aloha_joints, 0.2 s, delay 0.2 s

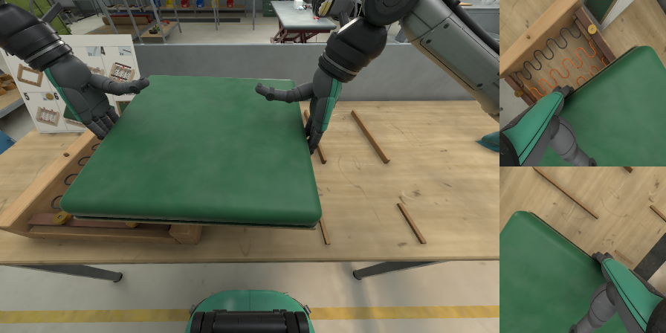R joints 90 46 -57 113 96 -96 158, 487 -54 193, 6 83 -56, 1 -56 -83, 96, tips 15 -36 106, 21 130 106, 4 130 108, -13 131 104, -31 125 83. L joints 141 70 -116 106 120 -84 123, 497 221 201, -1 -83 -56, -4 -56 83, 96, tips 15 36 106, 22 -130 107, 4 -130 109, -12 -131 104, -30 -124 84. Torso joints 175. Base. Head 0 38. Camera 195 0 412, 63 0 -78, 0 -100 0
[2.459, 1.216, -2.020, 1.854, 2.093, -1.470, 2.142, 1.00, 0.015, 0.036, 0.106, 0.022, -0.130, 0.107, 0.004, -0.130, 0.109, -0.012, -0.131, 0.104, -0.030, -0.124, 0.084, 1.569, 0.794, -1.001, 1.970, 1.669, -1.684, 2.764, 1.00, 0.015, -0.036, 0.106, 0.021, 0.130, 0.106, 0.004, 0.130, 0.108, -0.013, 0.131, 0.104, -0.031, 0.125, 0.083, 0.175, 0.000, 0.000, 0.000, 0.000, 0.662]

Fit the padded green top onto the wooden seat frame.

[2.456, 1.215, -2.013, 1.867, 2.117, -1.451, 2.145, 1.00, 0.015, 0.036, 0.107, 0.021, -0.105, 0.119, 0.004, -0.130, 0.108, -0.013, -0.123, 0.109, -0.030, -0.125, 0.083, 1.566, 0.781, -0.995, 1.972, 1.678, -1.660, 2.768, 1.00, 0.014, -0.036, 0.107, 0.021, 0.105, 0.120, 0.004, 0.130, 0.108, -0.013, 0.125, 0.108, -0.031, 0.125, 0.083, 0.176, 0.000, 0.016, 0.000, 0.000, 0.662]
